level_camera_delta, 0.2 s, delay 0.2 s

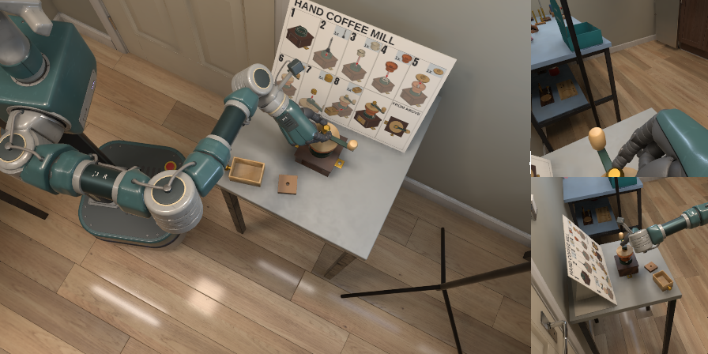R 125 1101 455, 64 73 23, 33 1 -94, 6, tips 15 33 124, 15 62 125, 7 45 62, -10 43 56, -22 41 51. Base. Camera 1283, -2 96 29, 100 2 0

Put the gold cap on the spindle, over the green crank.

R500509500500500500494t501513496i502488496m500500500r500500500l500500500 B500500500
